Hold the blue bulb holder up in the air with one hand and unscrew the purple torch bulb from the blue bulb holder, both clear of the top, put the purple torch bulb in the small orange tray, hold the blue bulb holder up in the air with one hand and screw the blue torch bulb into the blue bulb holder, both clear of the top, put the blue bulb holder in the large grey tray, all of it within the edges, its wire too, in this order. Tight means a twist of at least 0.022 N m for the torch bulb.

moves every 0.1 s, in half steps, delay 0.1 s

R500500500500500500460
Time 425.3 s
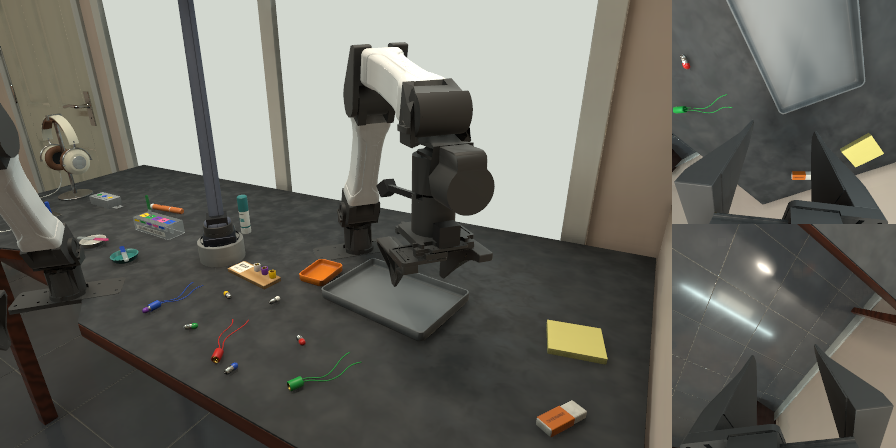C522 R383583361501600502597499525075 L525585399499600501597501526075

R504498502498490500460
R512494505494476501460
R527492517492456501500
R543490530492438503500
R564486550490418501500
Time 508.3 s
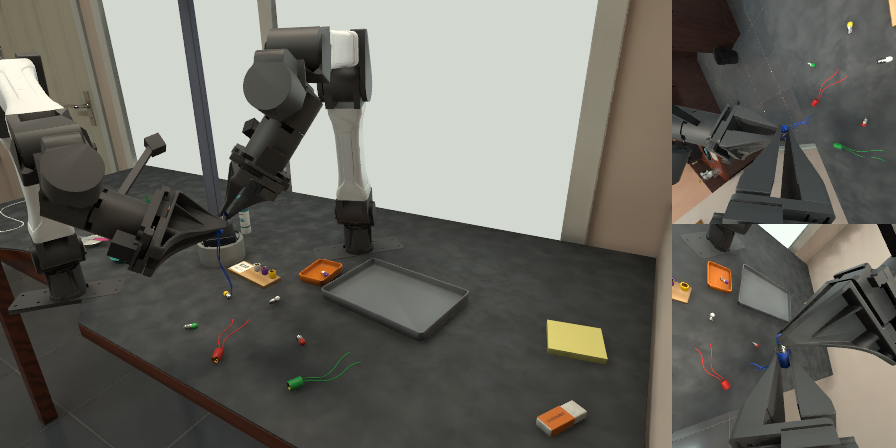C522 R458558396584551517554420474013 L456556399442579481577561519008

hold
hold
L500500502500500500518
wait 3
L500498502
R502512496502502502500 L498488504498500502500
R505510494506506503500 L491478505497498506500
R502506502520510506500 L482462498495488514500
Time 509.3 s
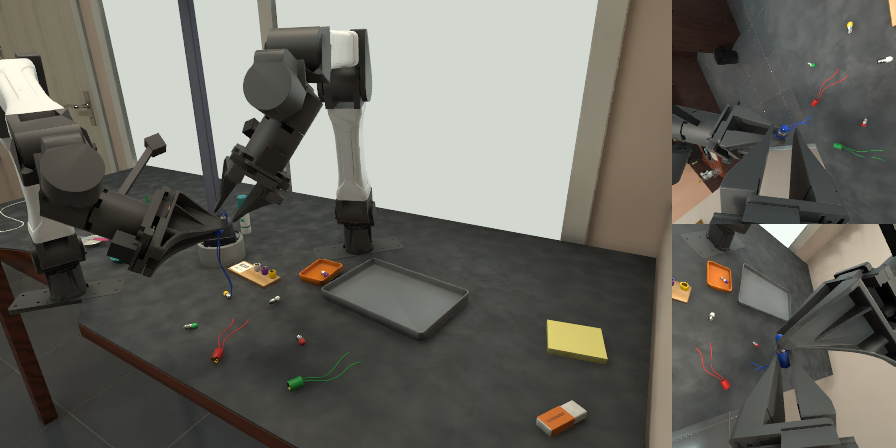C522 R458558396584552516554420474013 L456555399442579481577561519026

R501502516537514511500 L476450494496472524500
R498500540556514521500 L491448505503442534500
R494498566573514533500 L512460527516414540500
R487498581584516546500 L522472548532392541500
R480492587590518552500 L517476556543382540500
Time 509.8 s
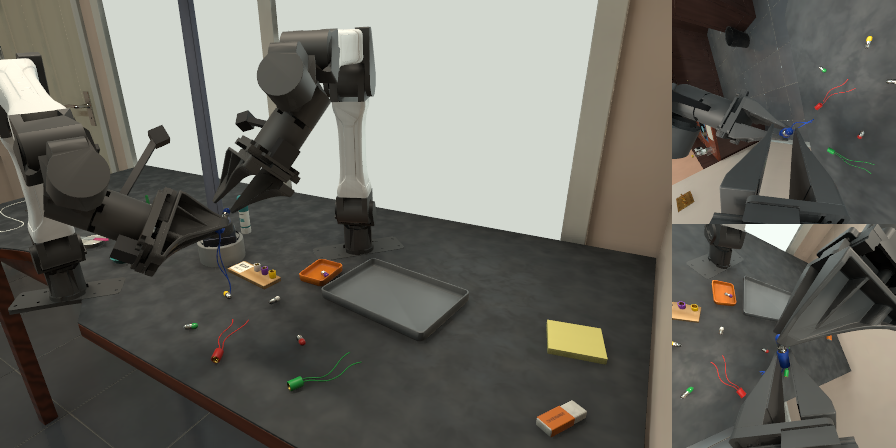C522 R459558401580555524559435452013 L456552404439573468559568543026

R477482578586520552500 L508472545547386530500
R478472564578520547500 L495468532548396523500
R483472551563516538500 L483476512545420514500
R488472539548512528500 L482492500540440506500
R493476530 L493504493532458501500
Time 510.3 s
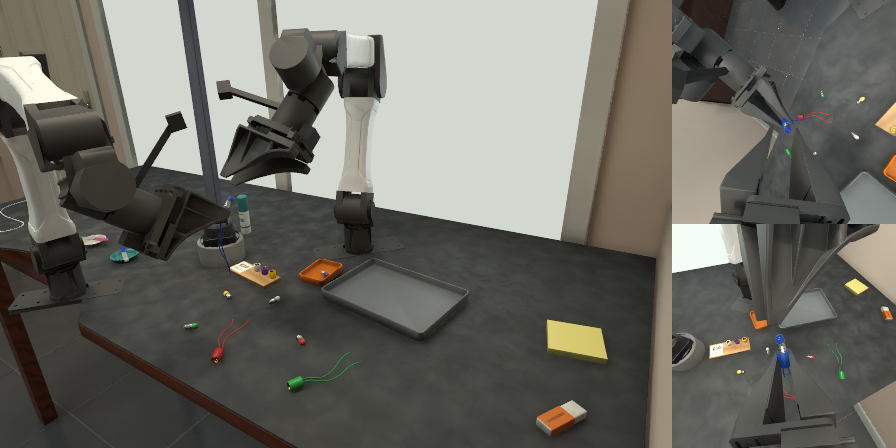C522 R456557411568561540565476428013 L454547413448574457519559579026

hold
hold
hold
hold
hold
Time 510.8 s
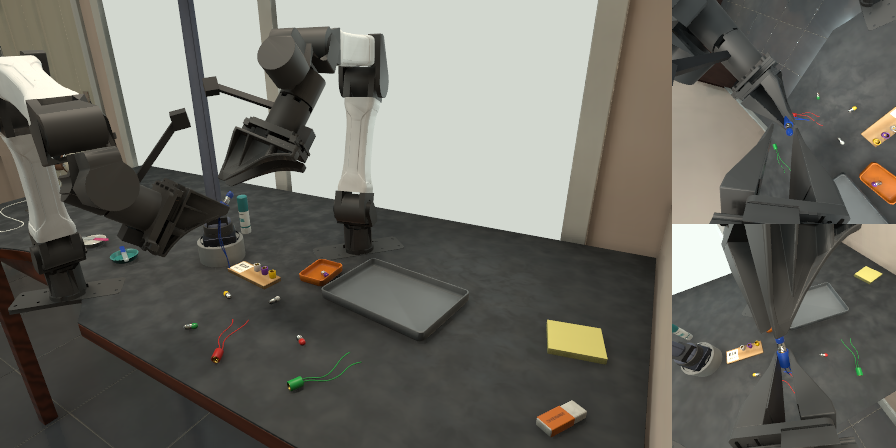C522 R455557413566562543564484425013 L454548412453577458510552585026

hold
hold
hold
hold
hold
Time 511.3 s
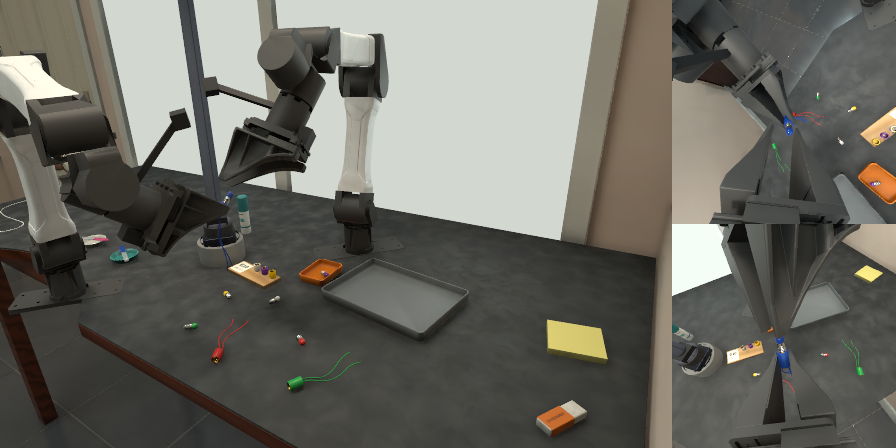C522 R455557413565562543564485425013 L455548412453578458510552585026

hold
hold
hold
hold
L501492490499498508500
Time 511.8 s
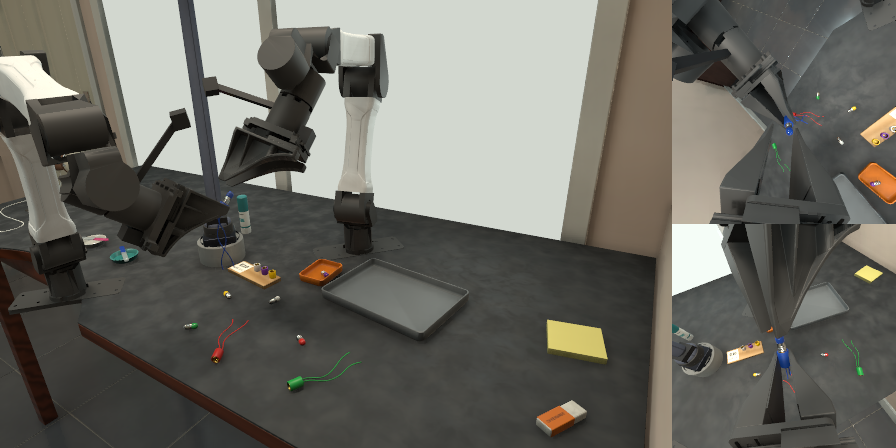C522 R455557413566562543564485425013 L455548412453578458510552585026

L501492484498498518500
L503500484500496524500
L503514488504494526500
L502522498506494523500
L500516502504494520500
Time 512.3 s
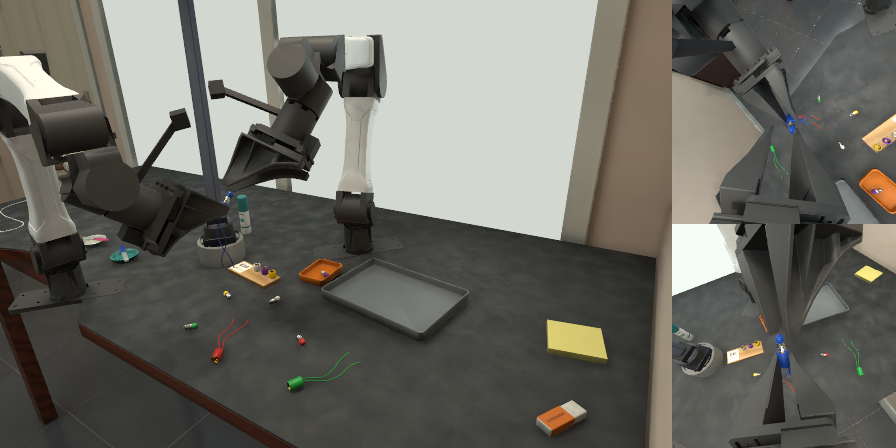C522 R455557413566562543564485425013 L456551410449575459503550587026

L498506500
L498500498499496514500
L498496498
hold
hold
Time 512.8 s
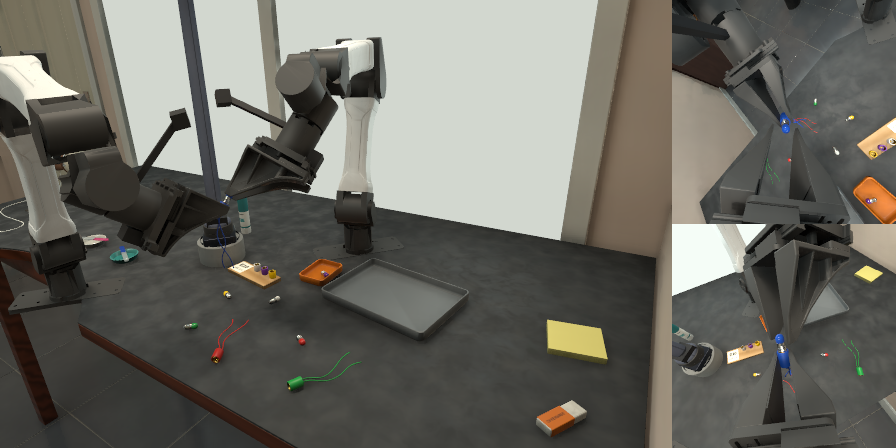C522 R455557413566562543564485425013 L456553411446573459499548588026

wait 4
L502496496498498502500
L505496492496498500500
L502496496
L500498498496498500482
L500498500
hold
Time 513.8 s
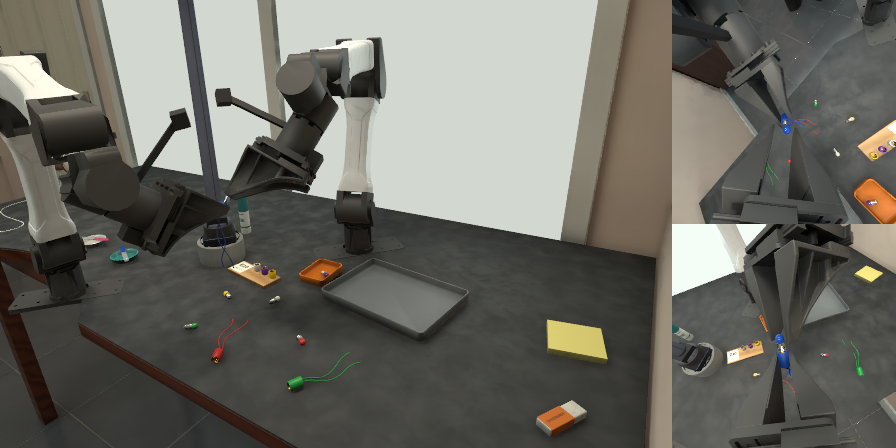C522 R455557413566562543564485425013 L456553411445573459499548588009

L500496496494498499497
hold
hold
L503498494490504497500
L508502497470534477500
L514506499446570453500
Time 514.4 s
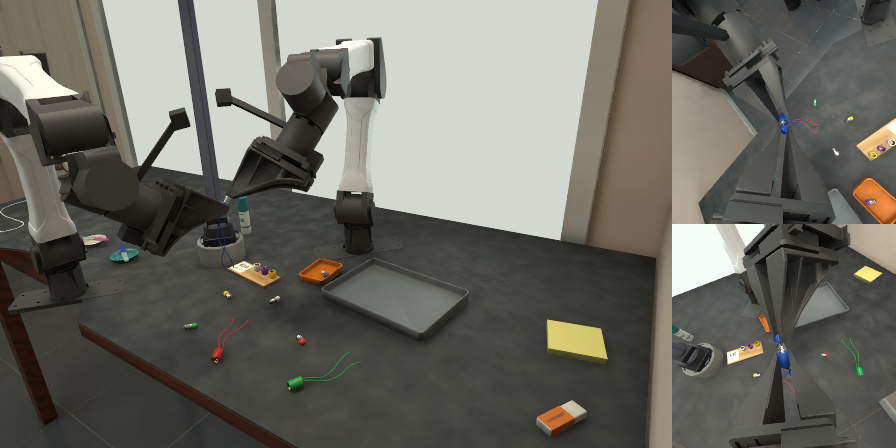C522 R455557413566562543564485425013 L456553411445573458504552585008

L514508501426602433500
L514510499411624420500
L516510497402636413500
L518510496396642408500
L521508490394642406500
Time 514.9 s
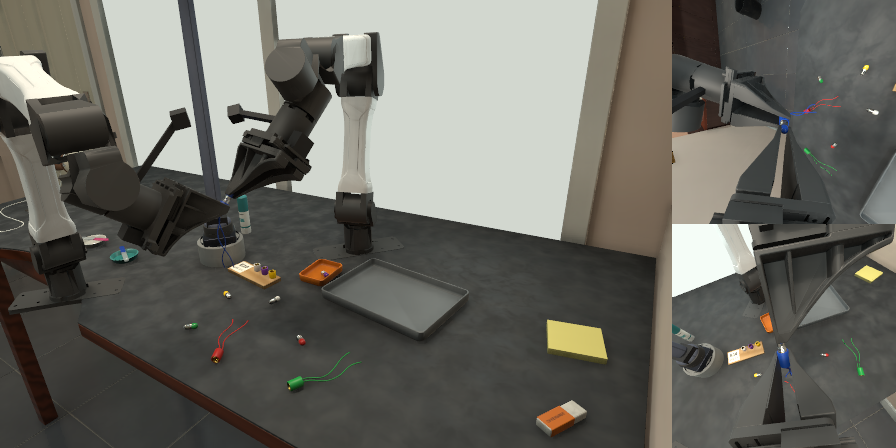C522 R455557413566562543564485425013 L456553411446574459565567536008

L521506486392642406500
L520494480388640405500
L518484476384636407500
L517484473384636407500
L515486471384638407500
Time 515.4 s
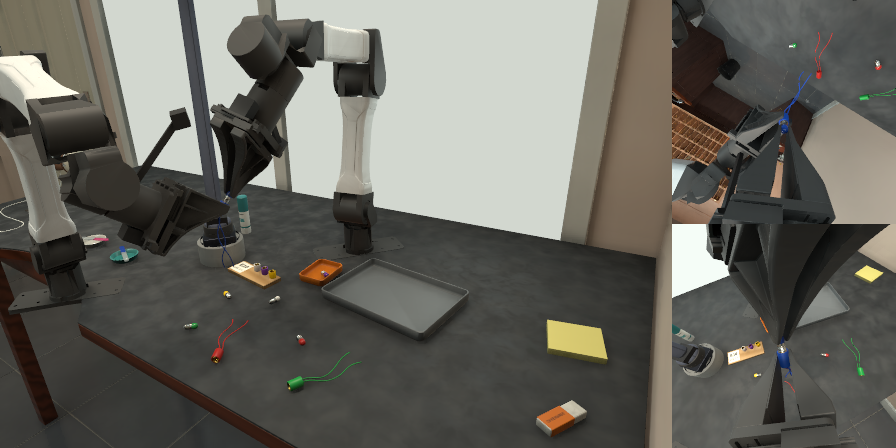C522 R455557413566562543564485425013 L455553411447573457574514434008

L511484473384638407500
L509484473382640409500
L504482474382640411500
L500482478382642411500
L493486485383644413500
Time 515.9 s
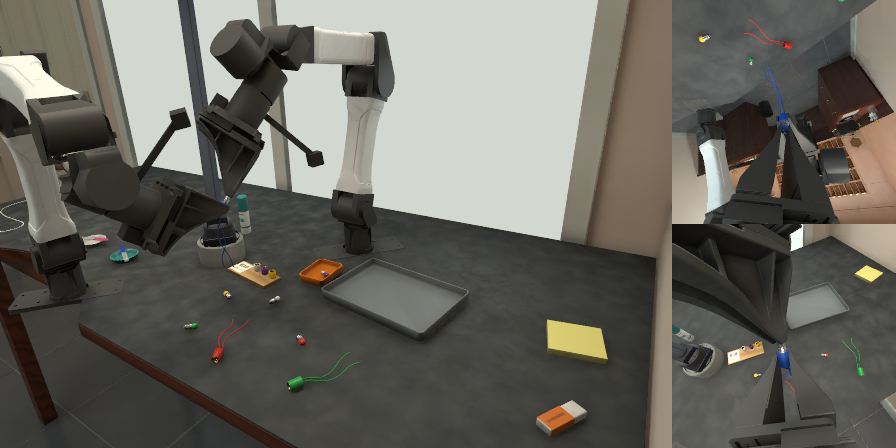C522 R455557413566562543564485425013 L456553411446572456506451413008

L493492493391638420500
L510508501425598439500
L526520506467546465518
L517516512514488501500
L503508512551440533500
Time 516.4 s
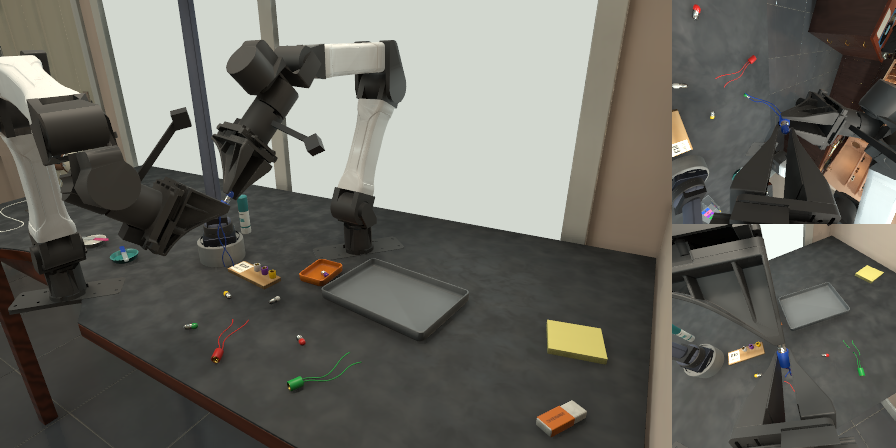C522 R455557413565562544564485425013 L457554412445571456450430449026

L495500512577404555500
L491490505592378571500
L493490507601364578500
L495494512607358582500
L493496513613358585500
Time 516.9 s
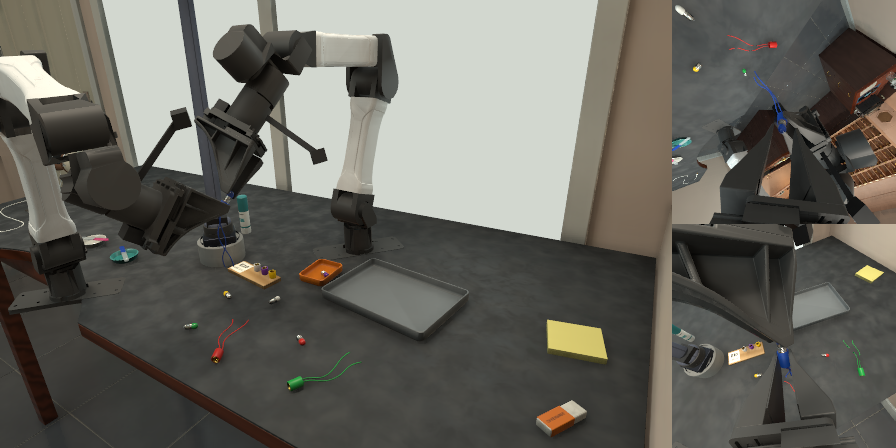C522 R455557413565562544564485425013 L456552411446572456515456411026

L487494513613358587500
L481488506612360591500
L478480500608362594500
L482480502608362594500
L485484509610360594500
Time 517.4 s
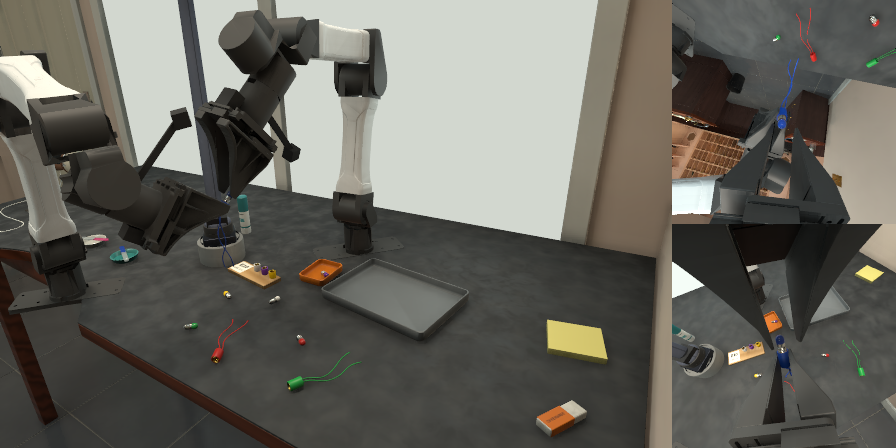C522 R455557413565562544564485425013 L456551409447572455581528449026

L487484507612360595500
L489492505614362595500
L492492501612362595500
L494486495604364592500
L494484497595374585500
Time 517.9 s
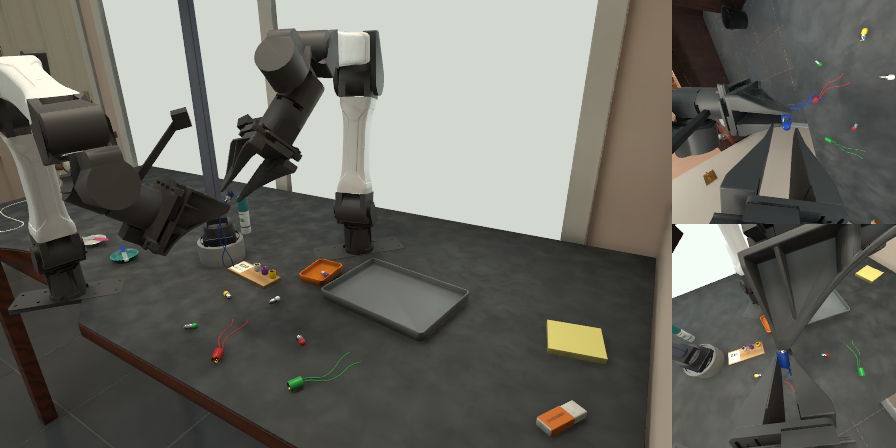C522 R455557413565562544564485425013 L456553410447573458559568544026

L496486498581388576500
L498490498565412560500
L500492498548434547500
L501492494531456533500
hold
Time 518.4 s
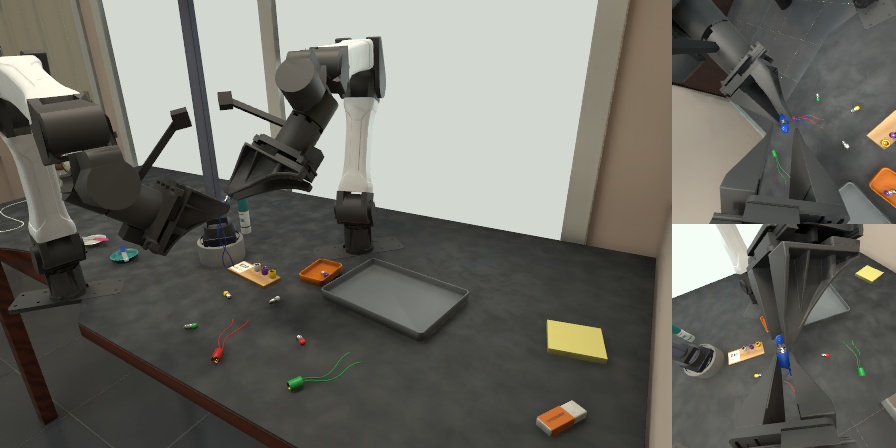C522 R455557413565562544564485425013 L456553411445573458505552585026

hold
hold
L500494496500496504500
L502496498500498500500
L500498500
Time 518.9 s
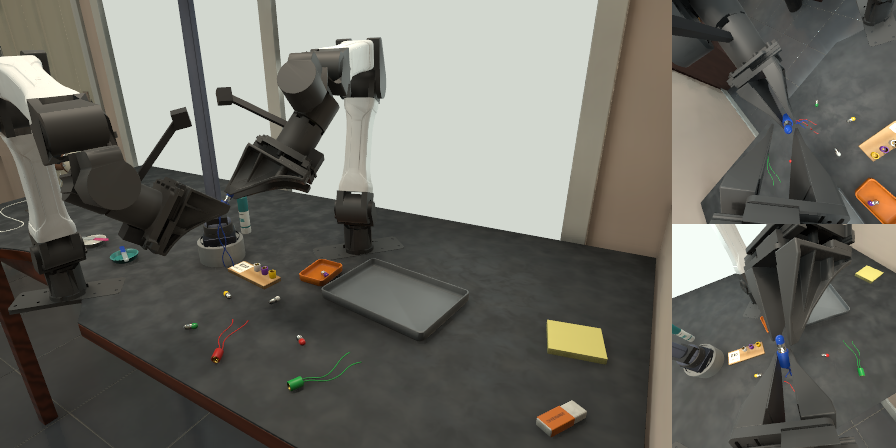C522 R455557413565562544564485425013 L456552410445572458498549587026

L498498502500500500482
L498498504
hold
L500494496498498502497
hold
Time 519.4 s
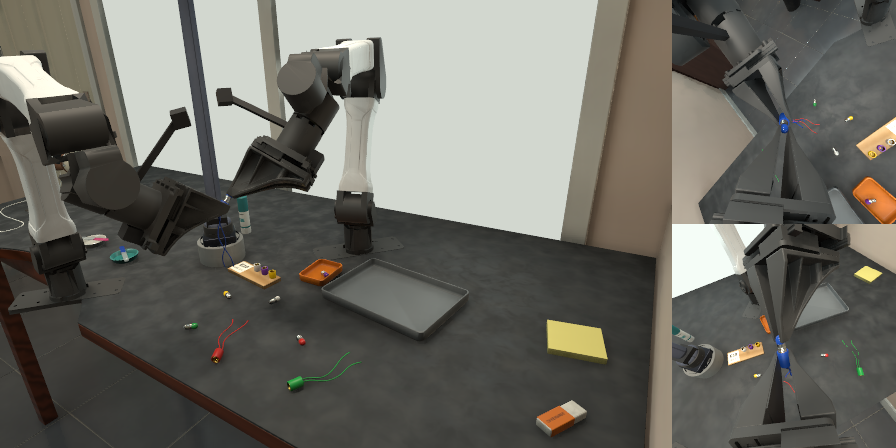C522 R455557413566562543564485424013 L456553411445573459499548588008

hold
L500496498492504497500
L506500501472534477500
L514504501448570455500
L516508501426604435500
L516508501411626422500
L516510499401636415500
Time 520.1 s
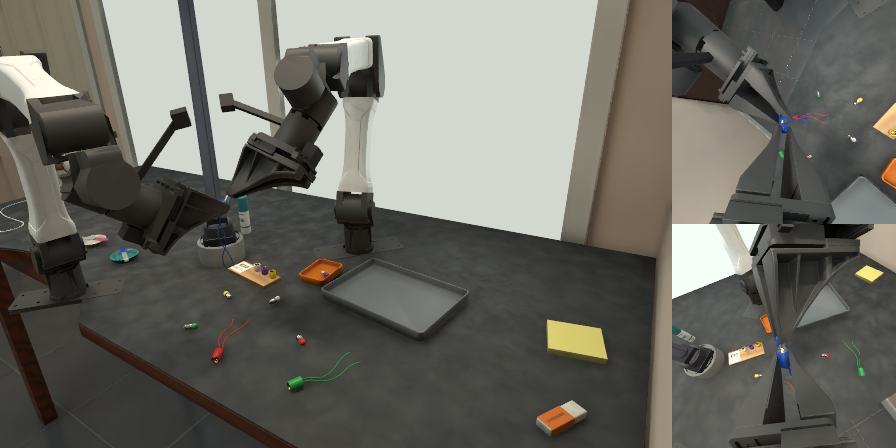C522 R455557413566562544564485424013 L456552411445573460537564567008

L518512498396642410500
L521510492394642408500
L521508488392642406500
L520496482388640405500
L518486476384636407500
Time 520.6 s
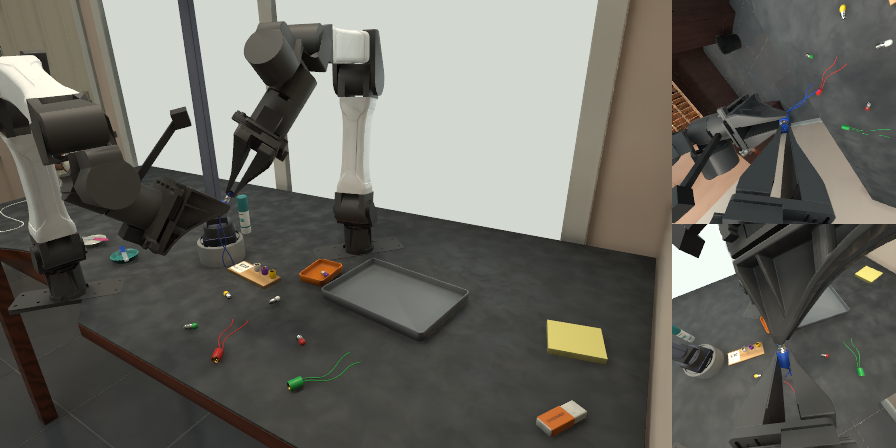C522 R455557413566562544564485424013 L456552411447573458584548476008

L517486473384636409500
L515488473386638409500
L513486473384638409500
L509486473382640411500
L504484474382640411500
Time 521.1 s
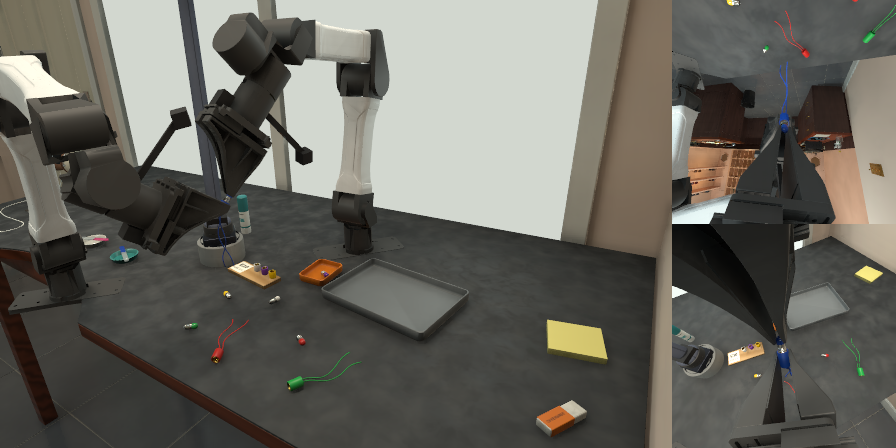C522 R455557413566562543564485424013 L456553411446572457532471410008

L500484478381642413500
L493486485383644415500
L493492493391638420500
L510508503423598441500
L525524508465546465518
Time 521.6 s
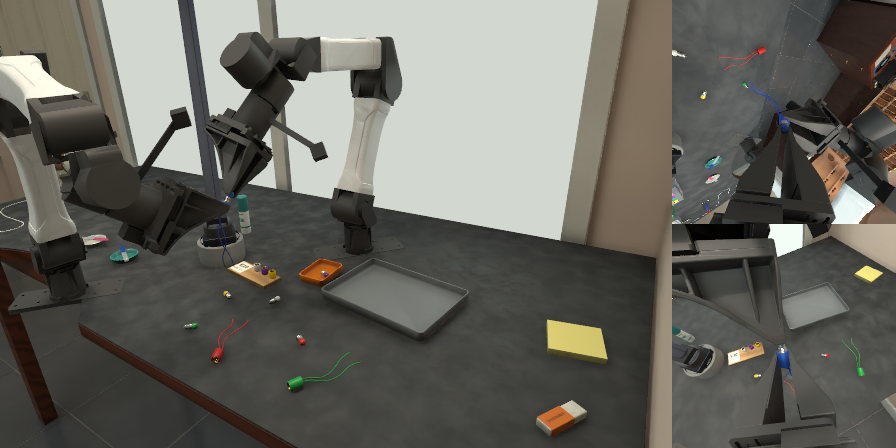C522 R455557413566562543564485424013 L456553411444571457456431442008

L515518513514486501500
L501510514553438531500
L491500509579402553500
L491494505594378567500
L493492507602364576500
